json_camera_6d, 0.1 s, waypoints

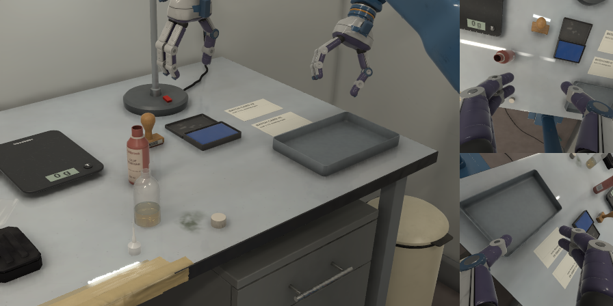R 236 -160 1475, -37 92 -9, -90 -38 -21, 76, tips 0 -49 146, 12 44 147, -12 44 147. L -78 -169 1247, -7 86 50, 67 -33 66, 76, tips 0 49 146, 12 -44 147, -12 -44 147. Camera 1404, 2 -89 -46
{"right": {"position": [0.236, -0.160, 1.475], "rotation": [0.228, 0.000, -0.974, -0.900, -0.381, -0.211], "gripper": 0.076, "thumb": [0.000, -0.049, 0.146], "index": [0.012, 0.044, 0.147], "middle": [-0.012, 0.044, 0.147]}, "left": {"position": [-0.078, -0.169, 1.247], "rotation": [-0.739, -0.383, 0.554, 0.670, -0.331, 0.664], "gripper": 0.076, "thumb": [0.000, 0.049, 0.146], "index": [0.012, -0.044, 0.147], "middle": [-0.012, -0.044, 0.147]}}

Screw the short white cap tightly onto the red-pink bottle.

{"right": {"position": [0.192, -0.137, 1.446], "rotation": [0.078, -0.272, -0.959, -0.837, -0.540, 0.085], "gripper": 0.068, "thumb": [0.000, -0.045, 0.146], "index": [0.012, 0.042, 0.147], "middle": [-0.012, 0.042, 0.147]}, "left": {"position": [-0.112, -0.146, 1.235], "rotation": [-0.744, -0.387, 0.544, 0.663, -0.331, 0.671], "gripper": 0.068, "thumb": [0.000, 0.045, 0.146], "index": [0.012, -0.042, 0.147], "middle": [-0.012, -0.042, 0.147]}}
